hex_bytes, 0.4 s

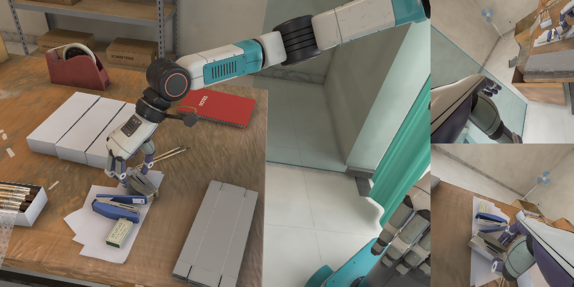R -137 498 477, 0 100 0, -74 0 -67, 33, tips 16 23 121, 24 72 122, 6 71 122, -8 31 77, -18 32 69. L 293 357 259, 0 100 0, 80 0 60, 93, tips 15 10 122, 21 -103 119, 4 -105 123, -13 -106 119, -28 -101 98. Camera 525, 5 64 77, 100 -8 0

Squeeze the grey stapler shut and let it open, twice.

8087D87ED6AB80B7FFE2180F8797C77F37547D17F77727C28017F87DC8097FF7CC800800800800800800000800800800800800800800800800800800800800800800
